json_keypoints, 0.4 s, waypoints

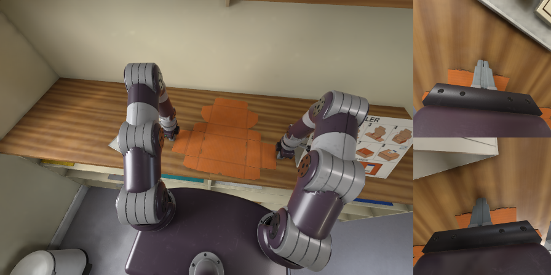R 450 -286 13, 1 -8 -100, -100 -2 -1, 0. L 442 302 13, 1 9 -100, 100 2 1, 0. Base. Head 12 58. Camera 8 14 786, 52 11 -84, 21 -98 0
{"right": {"points": [448.8, -276.5, 132.7, 460.3, -286.3, 13.3, 440.3, -286.6, 13.0]}, "left": {"points": [440.2, 291.6, 132.8, 451.8, 302.2, 13.4, 431.7, 301.9, 13.1]}, "base": [0.0, 0.0, 0.000], "head": [0.207, 1.006]}

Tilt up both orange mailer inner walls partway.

{"right": {"points": [449.0, -262.6, 128.9, 460.2, -272.3, 9.3, 440.1, -272.6, 9.2]}, "left": {"points": [441.0, 279.6, 130.0, 454.6, 289.9, 10.6, 429.6, 289.5, 10.3]}, "base": [0.2, 0.2, 0.000]}
